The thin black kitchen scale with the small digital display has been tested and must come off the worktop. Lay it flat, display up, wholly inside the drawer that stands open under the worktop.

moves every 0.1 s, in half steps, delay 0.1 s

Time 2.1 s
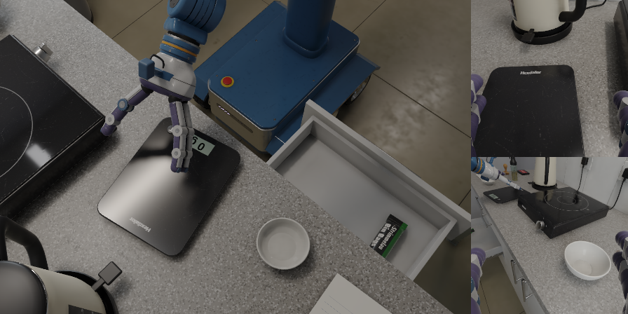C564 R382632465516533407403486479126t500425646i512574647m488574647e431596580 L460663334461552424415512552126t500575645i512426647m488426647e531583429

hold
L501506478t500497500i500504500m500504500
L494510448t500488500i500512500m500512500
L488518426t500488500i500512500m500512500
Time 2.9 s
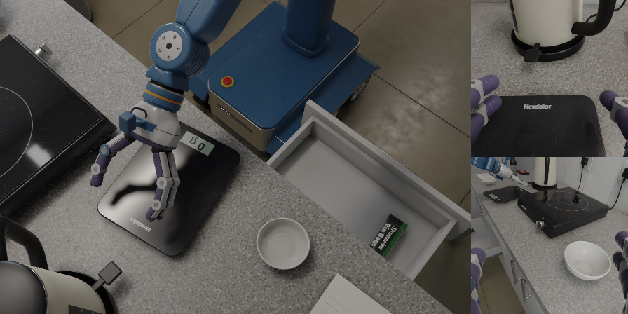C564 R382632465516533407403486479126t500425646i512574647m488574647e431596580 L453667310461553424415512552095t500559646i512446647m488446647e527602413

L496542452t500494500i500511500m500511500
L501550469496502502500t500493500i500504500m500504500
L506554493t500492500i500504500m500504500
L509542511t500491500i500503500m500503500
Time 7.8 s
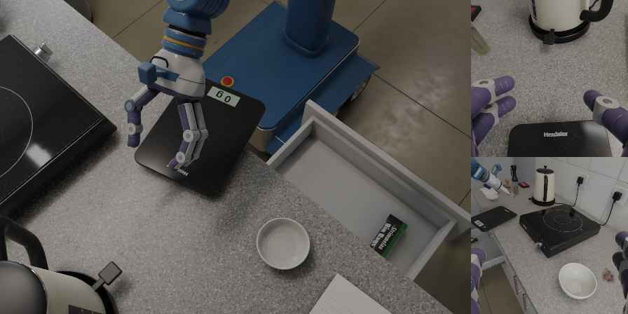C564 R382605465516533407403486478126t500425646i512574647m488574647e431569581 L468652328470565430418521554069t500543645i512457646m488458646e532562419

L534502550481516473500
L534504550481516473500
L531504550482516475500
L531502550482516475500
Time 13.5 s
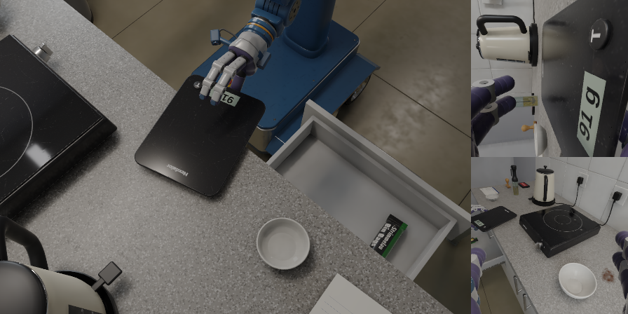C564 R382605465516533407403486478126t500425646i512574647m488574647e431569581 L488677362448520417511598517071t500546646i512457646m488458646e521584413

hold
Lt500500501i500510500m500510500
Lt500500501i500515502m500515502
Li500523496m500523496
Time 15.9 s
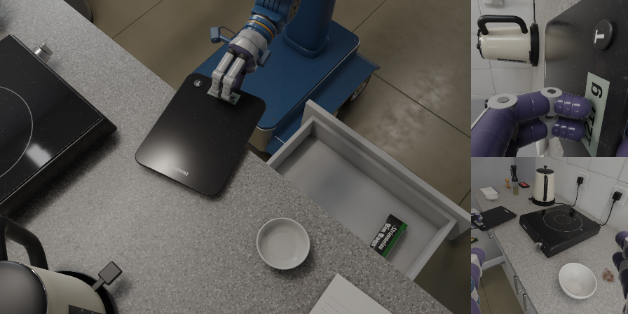C564 R382605465516533407403486478126t500425646i512574647m488574647e431569581 L488675362448521417511598518005t500544647i512522610m488522612e522580414

L509468516
L508480512
hold
hold
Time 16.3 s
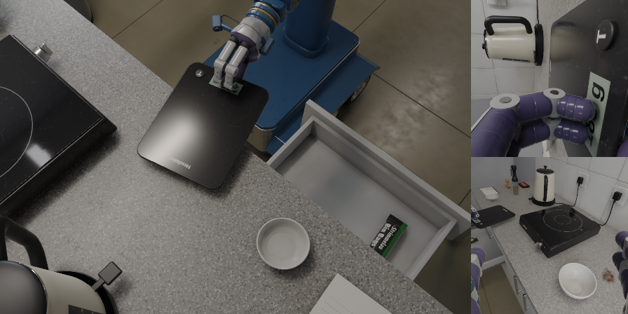C564 R382605465516533407403486478126t500425646i512574647m488574647e431569581 L489671364448522417512598519006t500546647i512523608m488523610e522576416

hold
L524494515495494502500
L549494530491486504500
L568494544489478505500
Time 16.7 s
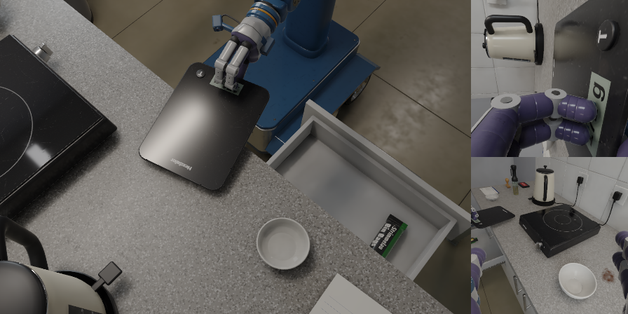C564 R382605465516533407403486478126t500425646i512574647m488574647e431569581 L492670365451520415510598517007t500548647i512524607m488524609e521577417

L581494549487474506500
L590496553485472507500
L596502553485472505500
L598508552486472504500
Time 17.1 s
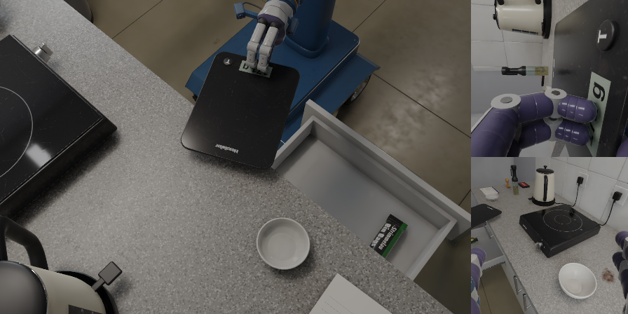C564 R382605465516533407403486478126t500425646i512574647m488574647e431569581 L509670375466512407505599511007t500548647i512524607m488524609e511586423

L599518549489470505500
L592538542495472502500
L580558532502476499500
L567580516508480499500
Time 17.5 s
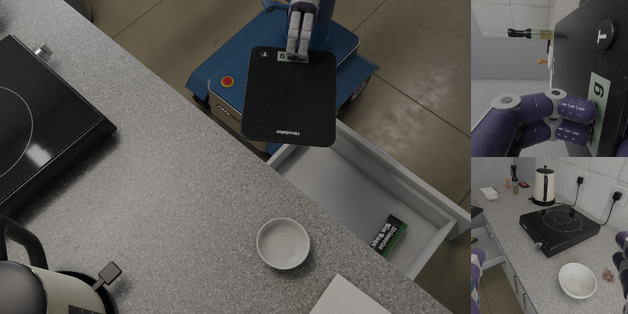C564 R382605465516533407403486478126t500425646i512574647m488574647e431569581 L529675383484508402502600508007t500548647i512524607m488524609e507604423

L549594502513486499500
L536602492515490500500
L529600487515494500500
L525600482515498500500
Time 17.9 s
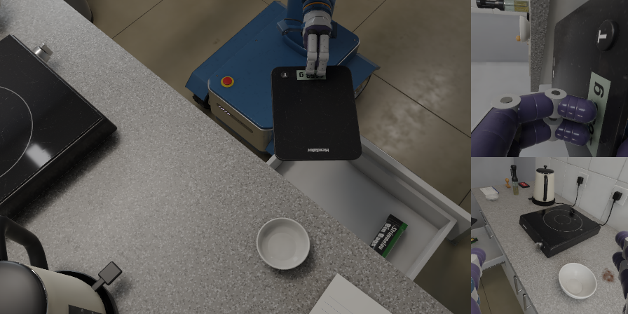C564 R382605465516533407403486478126t500425646i512574647m488574647e431569581 L538696382493518402502598518007t500548647i512524607m488524609e515620412

L523600478516500497500
L519600474516502497500
L518598472515504500500
L516596468515504500500
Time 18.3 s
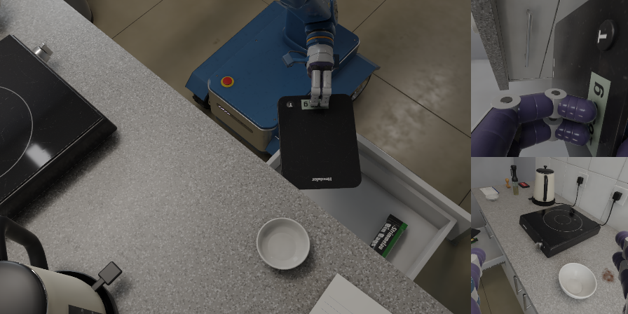C564 R382605465516533407403486478126t500425646i512574647m488574647e431569581 L542719377493529404503596529007t500548647i512524607m488524609e527632405

L516596467515506500500
L511594462515508500500
L508594459513508501500
L504590456513508501500
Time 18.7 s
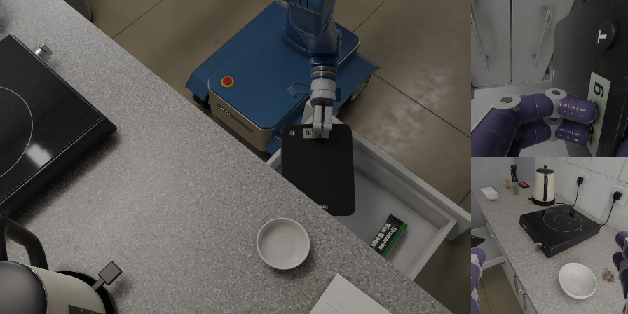C564 R382605465516533407403486478126t500425646i512574647m488574647e431569581 L545741368489538408505592538007t500548647i512524607m488524609e536644404

L502590457513510501500
L502588460513510501500
L499578468512510501500
L500566476510508502500
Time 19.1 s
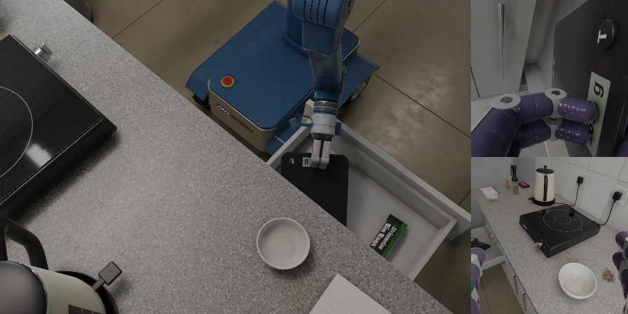C564 R382605465516533407403486478126t500425646i512574647m488574647e431569581 L545761358483546413508589545007t500548647i512524607m488524609e544656407

L500550485508506503500
L501536493505504502500
L501524497
L501510502
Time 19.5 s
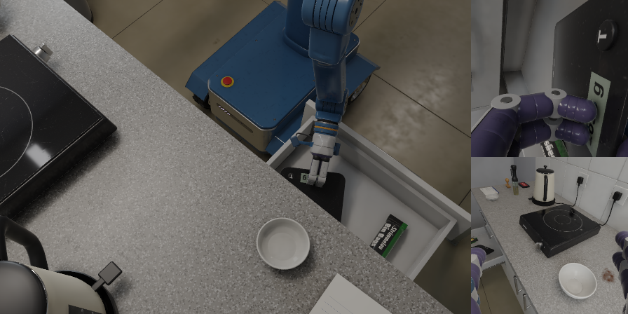C564 R382605465516533407403486478126t500425646i512574647m488574647e431569581 L544772355479550416509587549007t500548647i512524607m488524609e548663411

hold
L502496504
hold
hold
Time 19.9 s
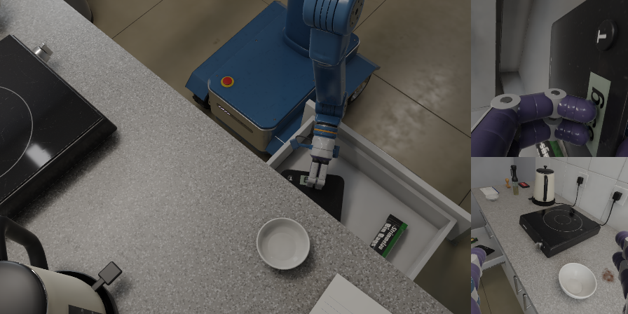C564 R382605465516533407403486478126t500425646i512574647m488574647e431569581 L544773355479550416509587549006t500547647i512524607m488523609e548664412

hold
L501496502
L500496500
hold
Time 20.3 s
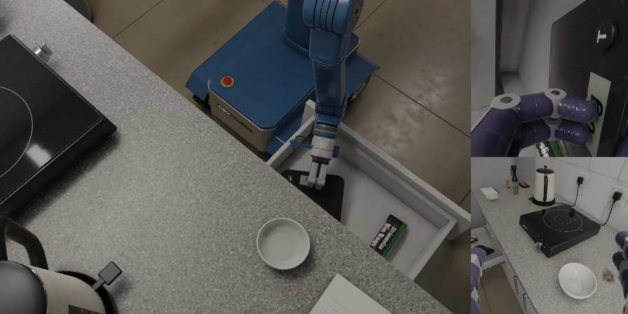C564 R382605465516533407403486478126t500425646i512574647m488574647e431569581 L544773354479550416509587549006t500547647i512524607m488523609e548664412

hold
hold
Lt500510495i500495511m500494511
Lt500512495i500489515m500489515
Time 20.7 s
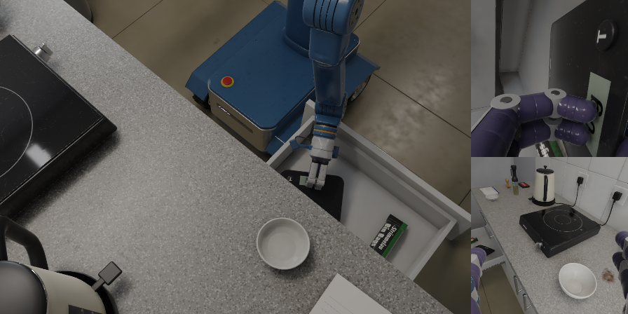C564 R382605465516533407403486478126t500425646i512574647m488574647e431569581 L544773354479550416509587549006t500547647i512524607m488523609e548664412

Li500488516m500487516
Li500486515m500485515
Lt500503498i500484513m500483513
Lt500504497i500483512m500482512
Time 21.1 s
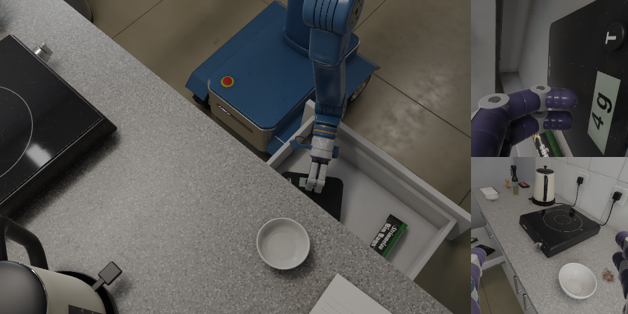C564 R382605465516533407403486478126t500425646i512574647m488574647e431569581 L544773354479550416509587549032t500559642i512510626m488509628e548664412

Lt500505497i500481511m500481511
Lt500503498i500480510m500480509
Lt500500499i500479509m500479508
Li500478507m500478506
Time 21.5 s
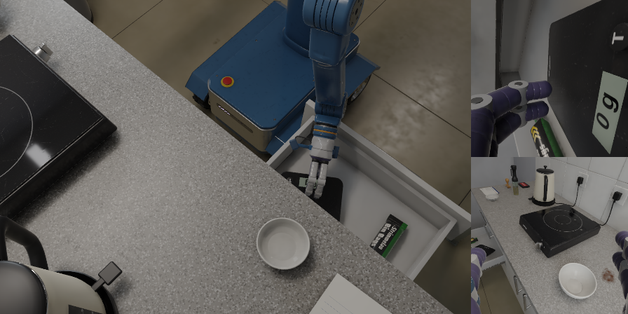C564 R382605465516533407403486478126t500425646i512574647m488574647e431569581 L544773354479549416509587549060t500565638i512488640m488486641e548664412

Lt500497500i500481505m500482505
Lt500497499i500485504m500486504
Li500489503m500491502
Lm500495501
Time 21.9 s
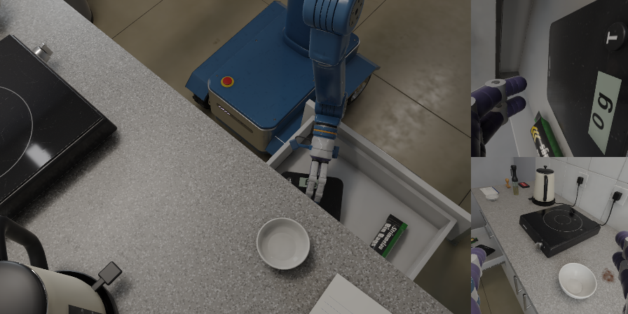C564 R382605465516533407403486478126t500425646i512574647m488574647e431569581 L544773354479549416508587549080t500562639i512466647m488465648e548664412

L502498504
L502502504505500498500
L502508505510500498500
L503512507514500498500
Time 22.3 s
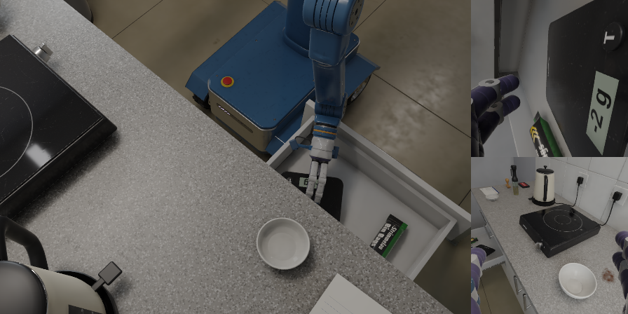C564 R382605465516533407403486478126t500425646i512574647m488574647e431569581 L544774354479551417509586551082t500561638i512461648m488461648e548664412

L505516511519500498500
L504516514521500497500
L504516518519500498500
L504512524514500498500
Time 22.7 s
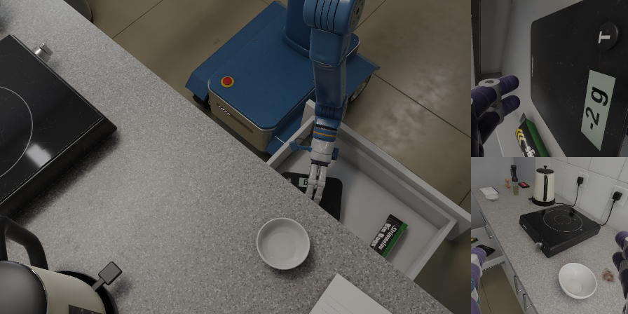C564 R382605465516533407403486478126t500425646i512574647m488574647e431569581 L544779357480562424511578561083t500561638i512461648m488461648e548662410

L506506528510500498500
L506502537506500499500
L507496541
L509492544
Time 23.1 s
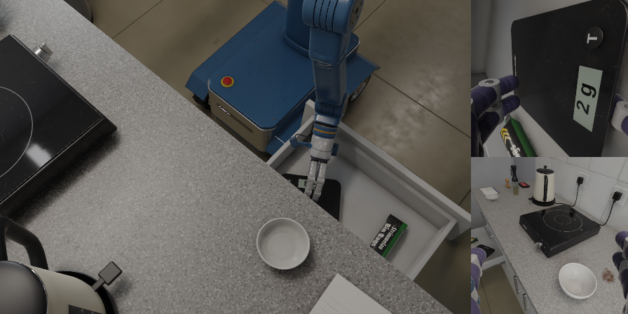C564 R382605465516533407403486478126t500425646i512574647m488574647e431569581 L545781363481567428511574566083t500561638i512461648m488461648e546662410

L507486545
L507468541m500499499
L506446532i500499499m500498499
L505422520i500498499
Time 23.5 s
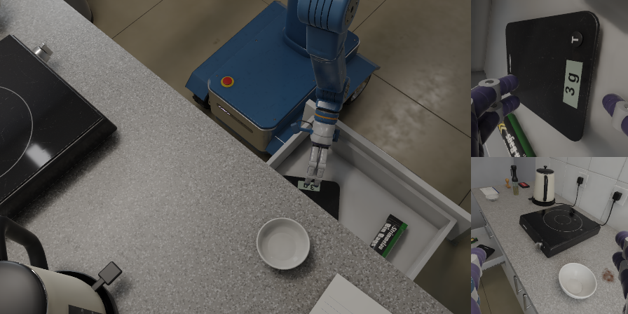C564 R382605465516533407403486478126t500425646i512574647m488574647e431569581 L546776372481567428511574566082t500561638i512461648m488461648e543656408

L502402510
L503394501m500499499
L503394497
L502404495
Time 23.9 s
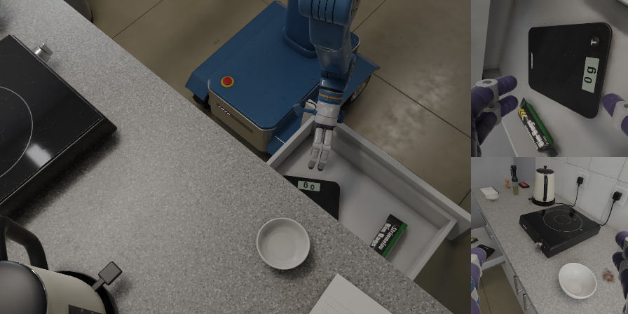C564 R382605465516533407403486478126t500425646i512574647m488574647e431569581 L546756374481567428511574566084t500561638i512459647m488460647e544637397

L502416495
L504450498
hold
L502496499
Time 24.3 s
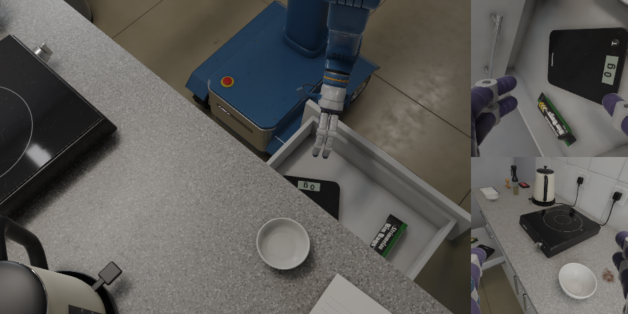C564 R382605465516533407403486478126t500425646i512574647m488574647e431569581 L546742373481567428511574566084t500561638i512459647m488459646e549627393

hold
hold
hold
hold
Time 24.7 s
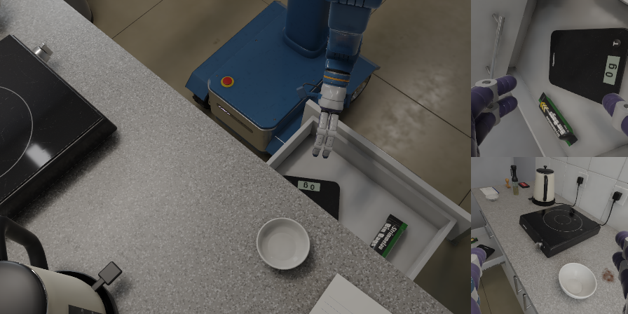C564 R382605465516533407403486478126t500425646i512574647m488574647e431569581 L546742373481567428511574566084t500561638i512459647m488459646e549626393

hold
hold
hold
hold
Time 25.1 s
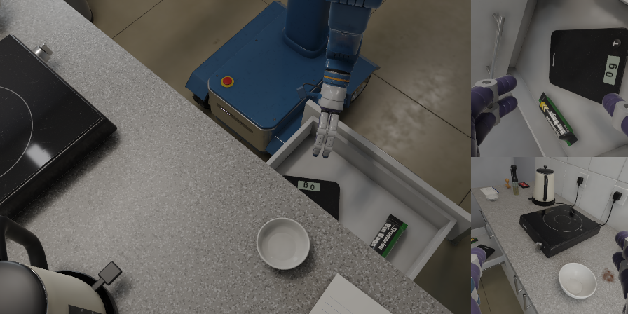C564 R382605465516533407403486478126t500425646i512574647m488574647e431569581 L546742373481567428511574566084t500561638i512459647m488459646e549626393

hold
hold
hold
hold
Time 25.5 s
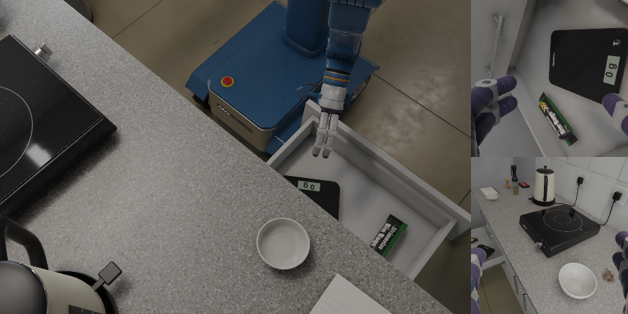C564 R382605465516533407403486478126t500425646i512574647m488574647e431569581 L546742373481567428511574566084t500561638i512459647m488459646e549626393

hold
hold
hold
hold
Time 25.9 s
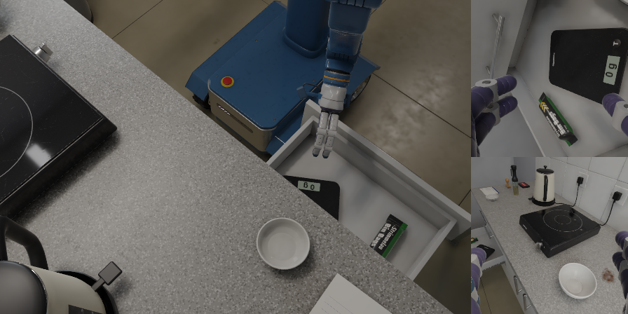C564 R382605465516533407403486478126t500425646i512574647m488574647e431569581 L546742373481567428511574566084t500561638i512459647m488459646e549626393

done
